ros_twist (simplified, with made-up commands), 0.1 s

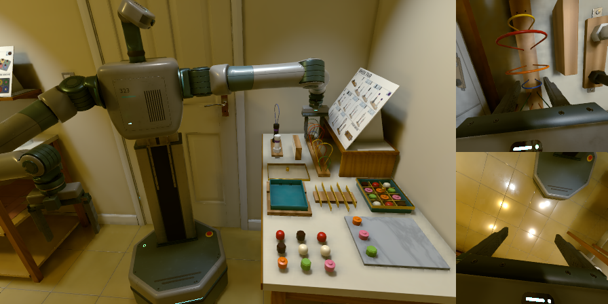R 465 -236 78, 0 0 -100, 0 100 0, 128. L -38 821 58, 0 0 -100, -30 -95 0, 62. Base. Camera 1152 160 635, -88 14 -45, 18 98 -6

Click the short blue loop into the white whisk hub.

right_twist: {linear: {x: 0.000, y: 0.000, z: 0.000}, angular: {x: 0.00, y: 0.00, z: 0.00}}
right_gripper: {position: 0.128}
left_twist: {linear: {x: 0.009, y: 0.000, z: -0.005}, angular: {x: 0.00, y: 0.00, z: 0.00}}
left_gripper: {position: 0.022}
cmd_vel: {linear: {x: 0.000, y: 0.000}, angular: {z: 0.00}}
